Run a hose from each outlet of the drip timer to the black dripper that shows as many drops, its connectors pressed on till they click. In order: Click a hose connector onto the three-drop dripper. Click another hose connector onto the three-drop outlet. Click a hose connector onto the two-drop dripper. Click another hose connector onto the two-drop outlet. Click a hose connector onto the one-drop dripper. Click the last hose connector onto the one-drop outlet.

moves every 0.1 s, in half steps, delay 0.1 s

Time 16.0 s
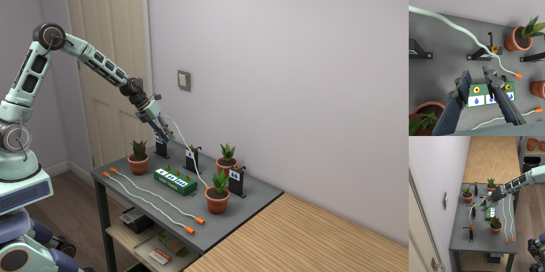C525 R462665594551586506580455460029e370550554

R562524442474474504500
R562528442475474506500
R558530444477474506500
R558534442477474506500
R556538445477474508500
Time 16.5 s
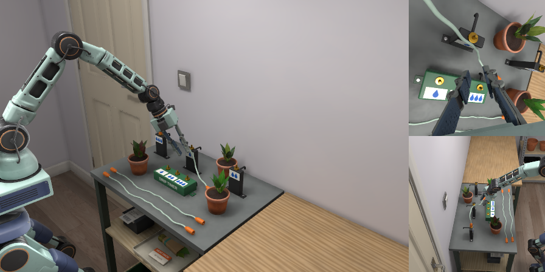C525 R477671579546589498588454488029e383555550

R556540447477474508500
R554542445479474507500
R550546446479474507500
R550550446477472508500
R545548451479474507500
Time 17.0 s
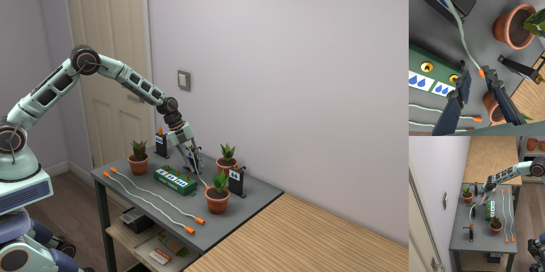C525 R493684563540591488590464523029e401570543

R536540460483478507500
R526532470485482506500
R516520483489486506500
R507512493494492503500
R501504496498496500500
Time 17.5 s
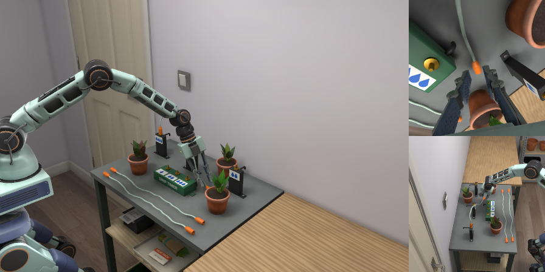C525 R500692555536592482587474542029e408578541

hold
R500498500
hold
R502502502
R506510501498502498500
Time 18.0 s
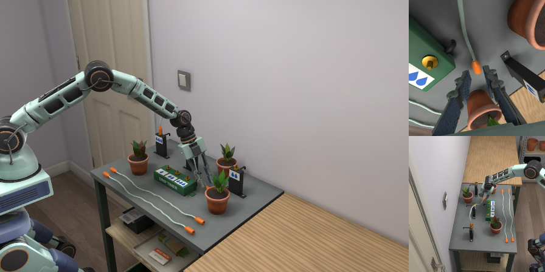C525 R501693554536591482586475544029e408579541

R510518502495504497500
R512526502493504497500
R510530500493504497500
R508522499
R504514499
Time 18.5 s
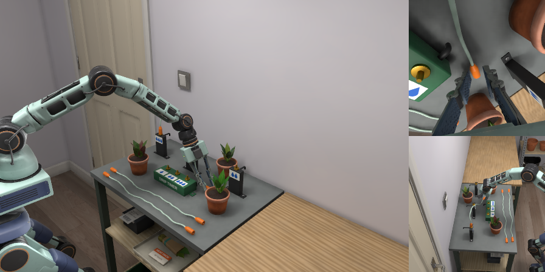C525 R503698554537590477587475543029e410585545

R502506498
hold
hold
R500504498500500500471
hold
hold
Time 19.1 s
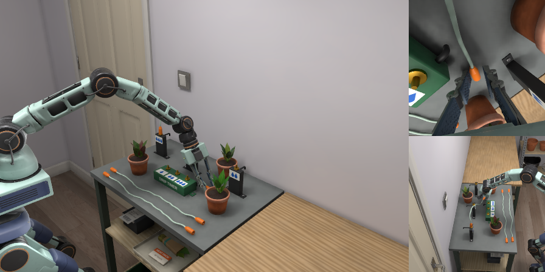C525 R504700554538590477587474542027e410586545

R502502500
hold
hold
hold
hold
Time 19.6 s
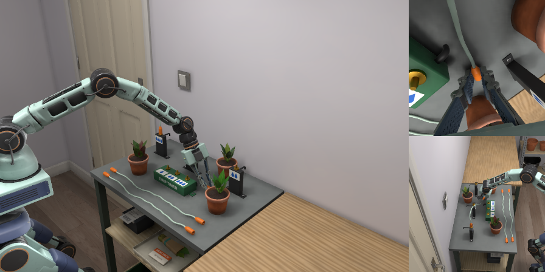C525 R504700554538590477587474542017e411586546

hold
hold
R500494500504502499500
R498488500510506496500
R496478503517512493500
R492472503525516492500
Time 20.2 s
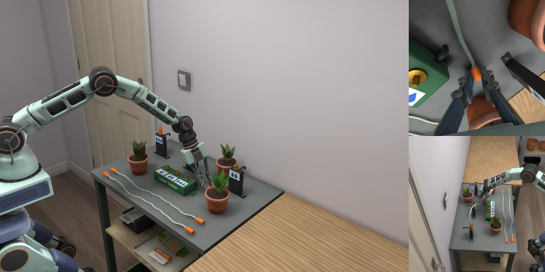C525 R503698554539590481588469537017e409583544

R486466502529518491500
R482466503531518493500
R481466505531518493500
R478468503532518495500
R474470502532518495500
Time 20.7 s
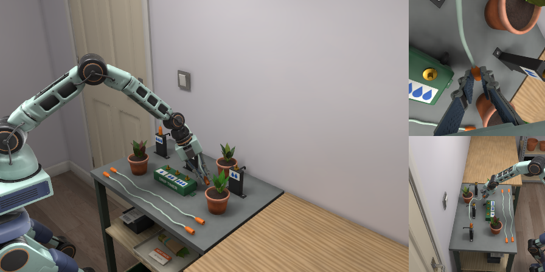C525 R499689555545589500589456510017e404570535

R472472504532518495500
R472476504532516497500
R472478504534516499500
R474482502532516499500
R474486504532518499500
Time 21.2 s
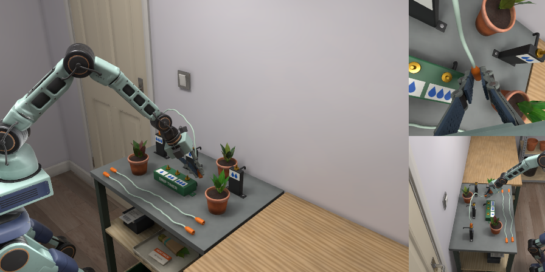C525 R492683556549586517587453485017e399562525

R475488506534516499500
R474490504535516501500
R476492502533516503500
R476494504533514503500
R479498505535514503500
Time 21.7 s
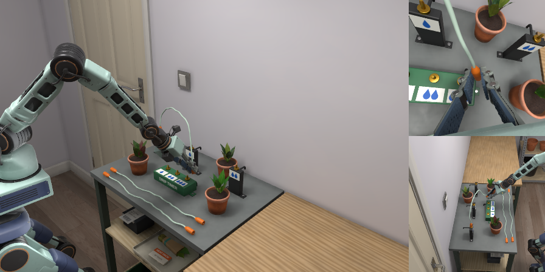C525 R485680557553578534582462457017e397560507

R480500503535514503500
R482502503535512505500
R483504505535512505500
R486506504535512505500
R488508504533510505500
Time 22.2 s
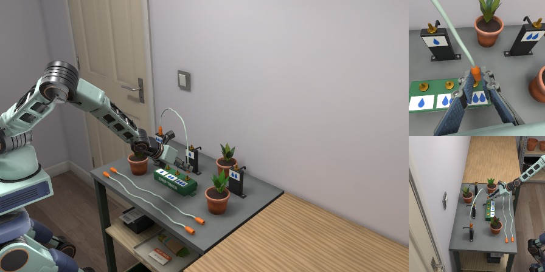C525 R480681558556565551576484436017e398571479

R492506501529508506500
R496506501523506505500
R498504500515504504500
R500502500509502503500
hold
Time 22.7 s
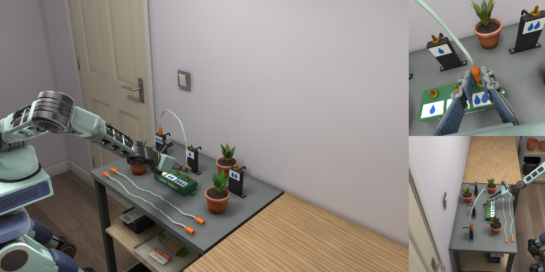C525 R479682559557557559572499431017e398583466

R500502500502500500500
hold
hold
R500508498
R499518496
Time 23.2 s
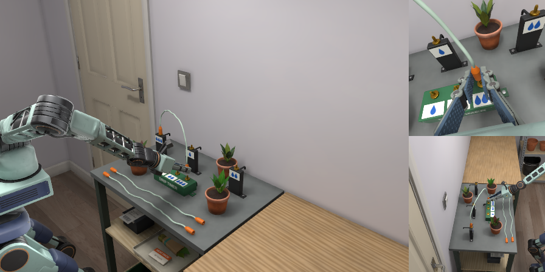C525 R479682559557556560572500431017e398585465

R499520496
R500516498
R500516500
R500518500
hold
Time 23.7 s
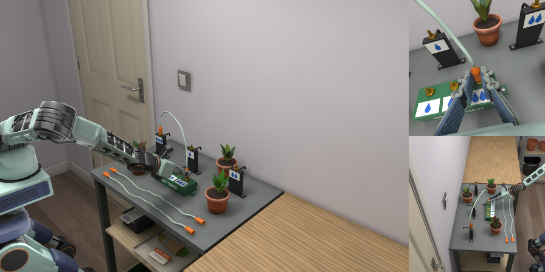C525 R479686558557556560572500431017e399589464

hold
R498508500
hold
R498510500
R498520498499500504500
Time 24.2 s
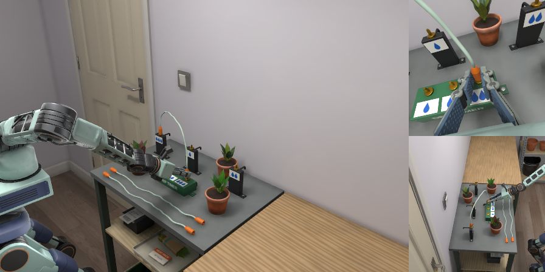C525 R479687558558555560572500431017e400590463

R496532499497500507500
R493542497
R491548497495500509500
R490542498
R491538497494500511500
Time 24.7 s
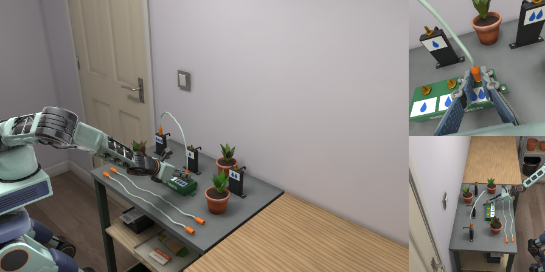C525 R479689558558554560572499431017e401593463

R493528497495500509500
R496514499497500509500
R498504498497500507500
R498498500499500504500e498492502
R498496500e498498498
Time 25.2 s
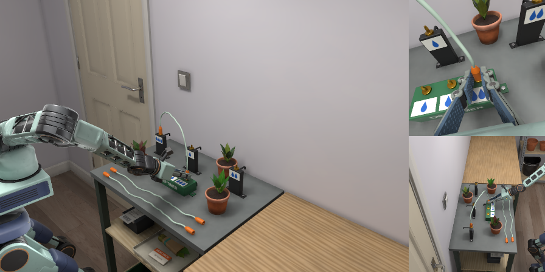C525 R479689558557556560572500431017e400591463

hold
hold
hold
R498500500500500500513
hold
R498502500
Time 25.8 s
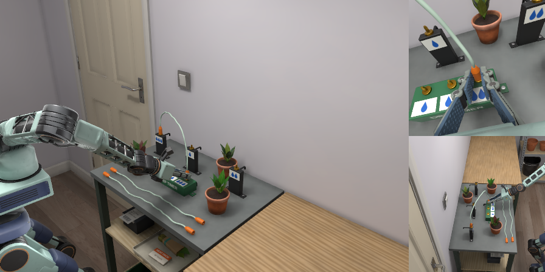C525 R479689558557556560572500431018e400591464

hold
hold
hold
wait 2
R499494494494498499500
R496488486487496496500
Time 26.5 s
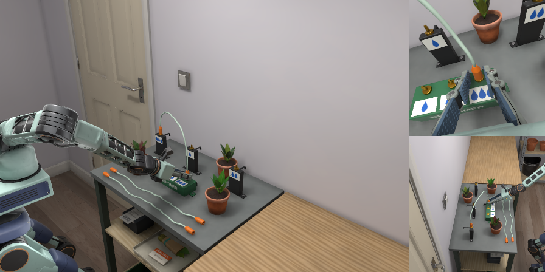C525 R478689558557556560572500431030e400591464

R489484479479492493500
R484482474470490492500
R487482472466488491500
R493486469466486491500
R497492470467486493500
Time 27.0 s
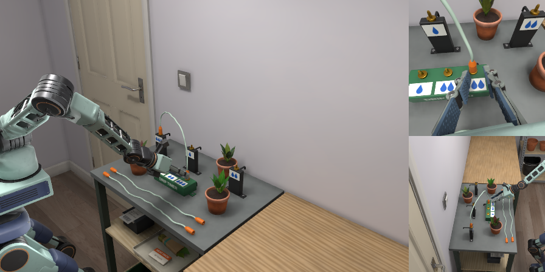C525 R476684552557566550577478440030e397574473

R500494474467486495500
R501496480465484495500
R503498481465484495500
R503500483467484495500
R501500482467484497500
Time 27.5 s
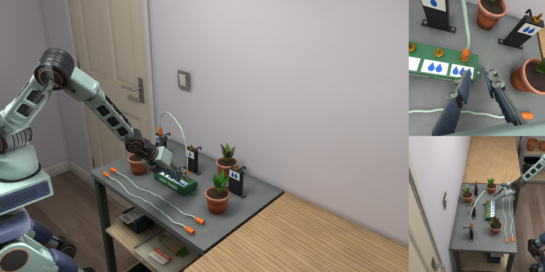C525 R476683545554576536583459463030e394561490

R503500479467484497500
R505500479467484497500
R507502477467484499500
R508502472465482499500
R509506468466482501500
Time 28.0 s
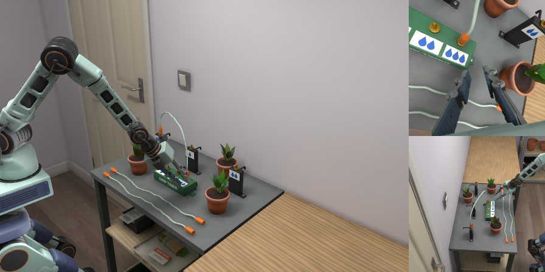C525 R477683539551584520586450490030e392554508

R513506466468482501500
R514508461468482503500
R516510459468482503500
R519512455468480503500
R521514452468480505500
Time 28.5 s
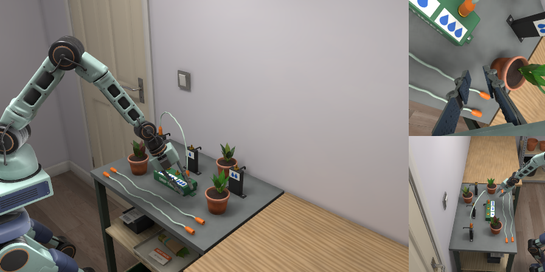C525 R481685529547588503586453521030e393555519

R525514450468482505500
R525516450469480507500
R525516450469480507500
R524518448469482507500
R525518454471480509500
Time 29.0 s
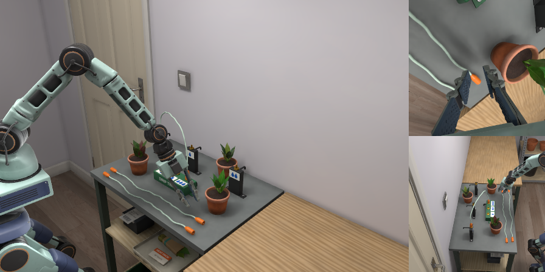C525 R487689515543589485582469548030e398561523

R525516454471480509500
R519514465475484508500
R513510478479488507500
R506506487484492504500
R503504493490494504500
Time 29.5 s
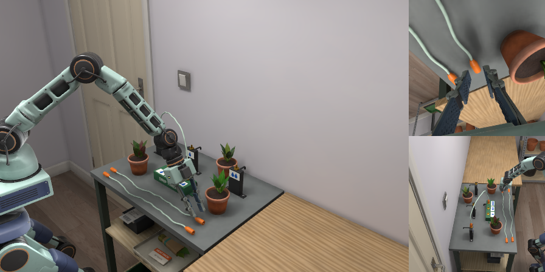C525 R492693506539588471575488565030e404568526

hold
hold
hold
R504510501
R509520503
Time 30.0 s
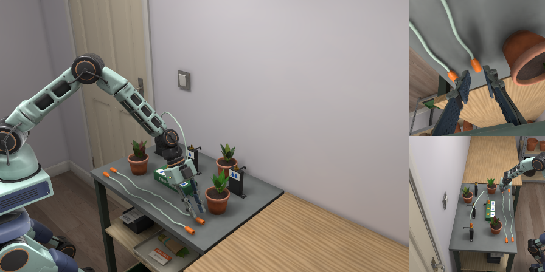C525 R492693505538587469574491567030e405569527

R510528500
R508528499
R506524497
R504514499
R502506500
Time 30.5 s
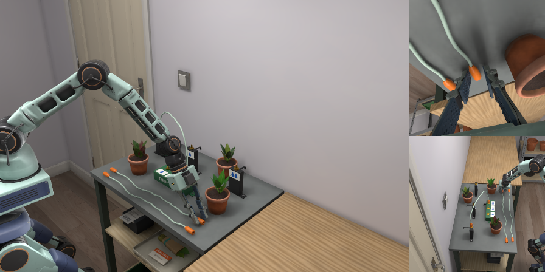C525 R495700505538587469574491567030e409574528

hold
hold
R500504500500500500470
hold
hold
hold
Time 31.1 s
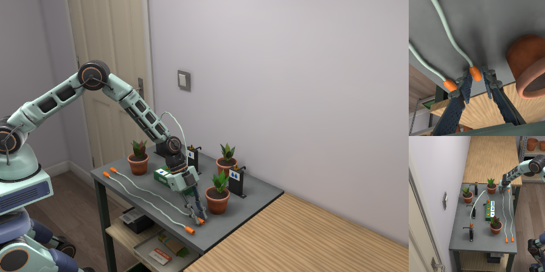C525 R494700505538587469574492567019e409575529

hold
hold
hold
hold
R503494495504504497500
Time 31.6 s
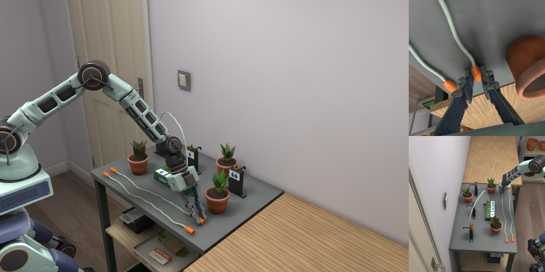C525 R494701505538587469574491567017e409575529

R506488489507508493500
R511486478512514488500
R512488470518520485500
R513490464522522484500
R512488462524522484500
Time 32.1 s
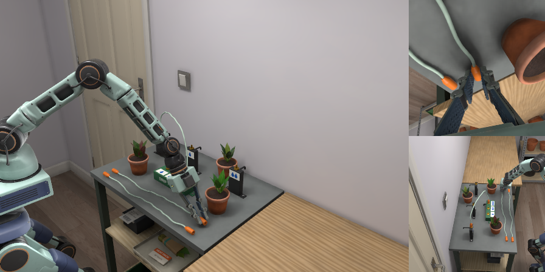C525 R496698501542586473579480558017e408573526

R513488464524524482500
R511486466524524482500
R509484468524524484500
R507482469526524486500
R508480470526522486500
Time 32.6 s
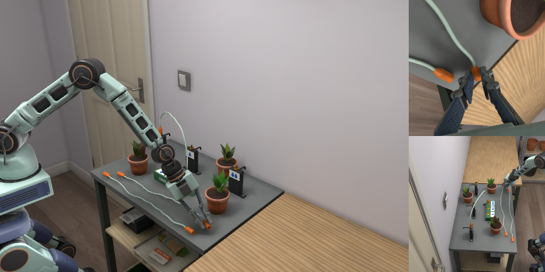C525 R499695492551584482584456532017e407570516

R508478470526522486500
R506478473528522487500
R504476475528522487500
R505472477528522487500
R503470479528522487500
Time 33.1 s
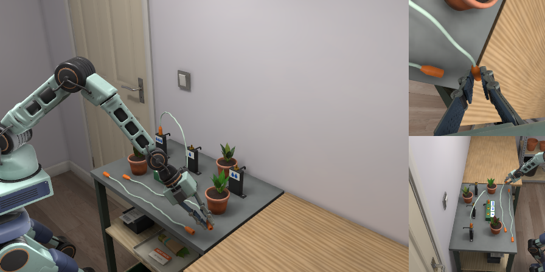C525 R501689484558581491581441501017e403567500

R503466481528522487500
R502466486529520489500
R502464490531520491500
R503462491531520491500
R502458498531520491500
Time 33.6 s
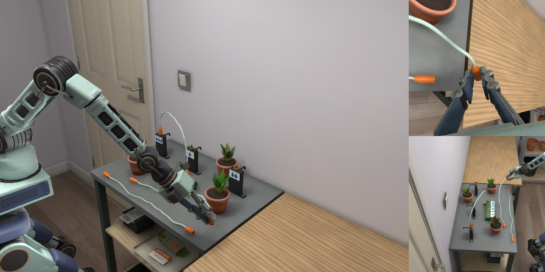C525 R502680479566575499571437469017e395564485

R501456504531520491500
R502456510531518491500
R503456518533518491500
R504454526533518491500
R507454535533516493500
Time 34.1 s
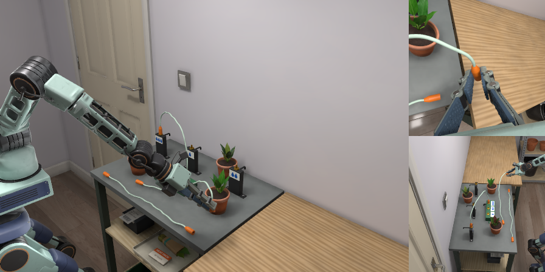C525 R502667482573568508556447436017e384562472

R509454547534516495500
R513458559534516495500
R518462576532516495500
R522468592532516495500
R528480599530514495500
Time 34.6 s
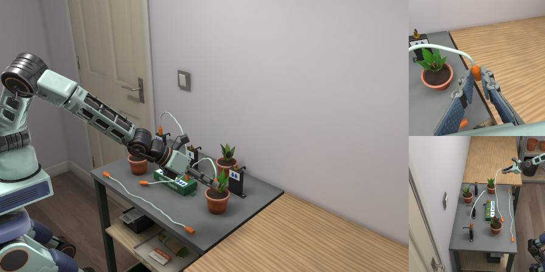C525 R506655498579560516542467415017e384559476

R532490602528510496500e536508535
R536500604524508496500e542516538
R538508603522508497500e548520545
R538516599518508499500e550524551
R539522597518506499500e553530553
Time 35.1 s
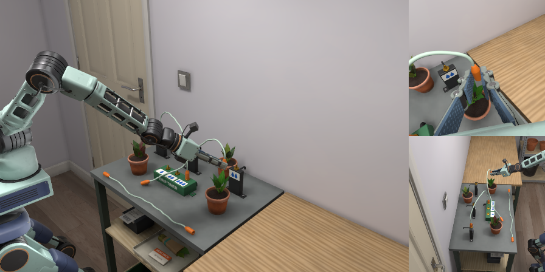C525 R516654526582553521533487406017e395563488

R541528593516506498500e553538553
R540532587512506498500e550542549
R534532576510504498500e543542542
R527528557508502499500
R518520536506500499500
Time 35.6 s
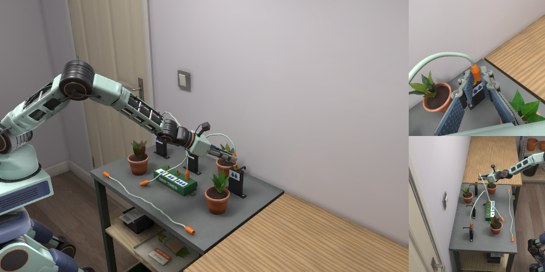C525 R526662549584549523528498404017e408574501

R511514519
R505506507502500500500
hold
hold
hold
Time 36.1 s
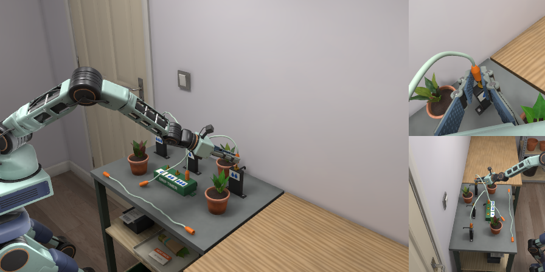C525 R528665552584549524528501404017e410576502

R500506498
R499510496
R499514496
R500516498
R500518500
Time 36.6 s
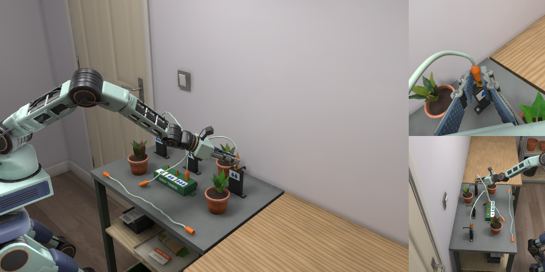C525 R528667552584549525528501404017e411578501

R500516500
R500514500500500500500
hold
hold
R498526500501500504500
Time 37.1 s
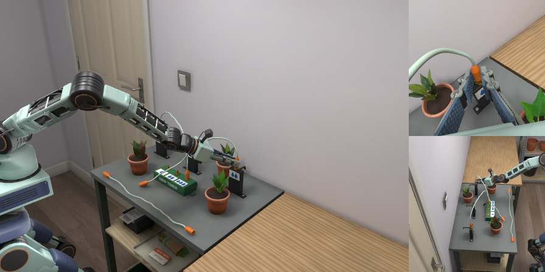C525 R528669552585547525528500404017e411580500

R496542499499500506500
R494550499499500506500
R492558499498500510500
R492558499
R492546499
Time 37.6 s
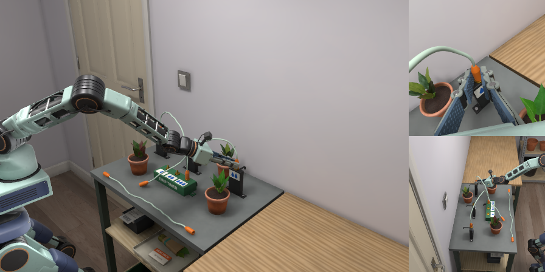C525 R528671552585546524527500404017e413582499

R494532499500500510500
R496516499499500508500
R498506500499500506500
R500496500
R500494500
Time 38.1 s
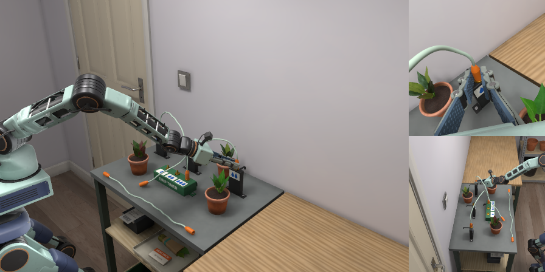C525 R528671552585547524527501404017e412581500

hold
hold
R500498500500500500513
hold
R498502500
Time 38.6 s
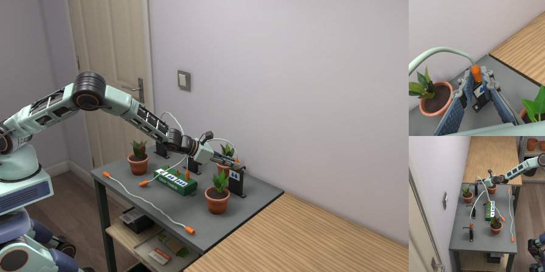C525 R528671552584548524527501404024e412580501

hold
hold
hold
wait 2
R487494496499500506500
R470484490500500514500
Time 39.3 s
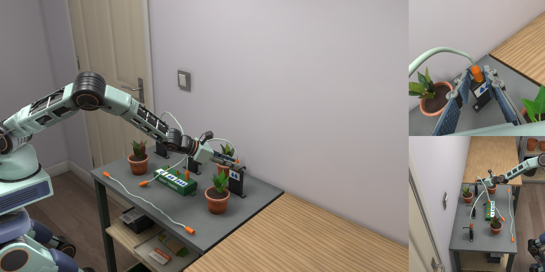C525 R528671552584549524527501404030e411579502

R447468484502500524500
R428462481503502534500
R414464481502502538500
R406474484502500540500
R403490485502502540500
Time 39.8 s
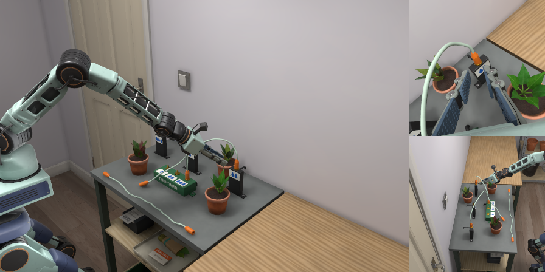C525 R512664548570567524525509404030e399562507

R399504487502502540500
R396520494502502540500
R394532498500502540500
R395540504500502540500
R396546510500502540500
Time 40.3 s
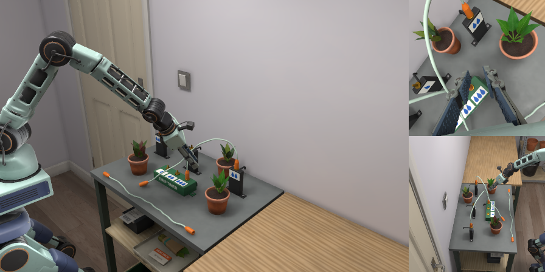C525 R485666546543586526519519404030e387550517

R399550516498504541500
R404550521498504541500
R407550527498502541500
R411550528498502539500
R414550534498502539500
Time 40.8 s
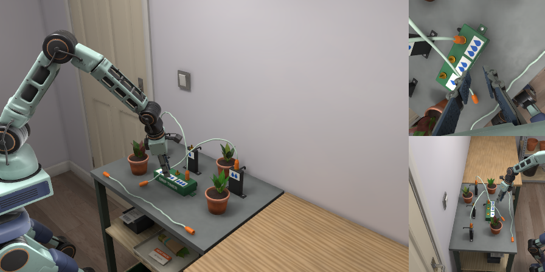C525 R456679551507597525507524403030e389552525

R419548537498502539500
R435540536499502533500
R448532532498502527500
R464524526499502518500
R480516515500502510500
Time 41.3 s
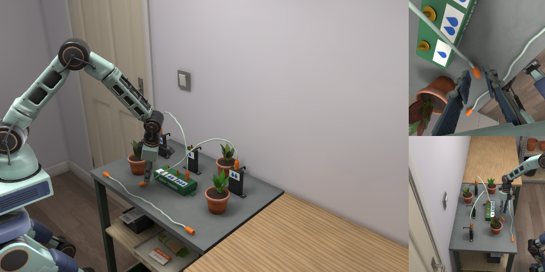C525 R438690561479595523497523403030e396560531

R491508507501500506500
hold
hold
hold
R496510501499500496500
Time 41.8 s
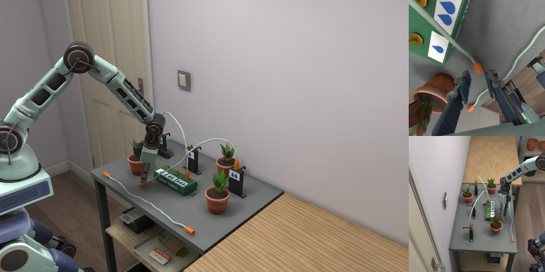C525 R436692562475594524496523403030e397561532

R494520501499500494500
R492526501499500494500
R492530501501500494500
R494524503
R498514502500500498500
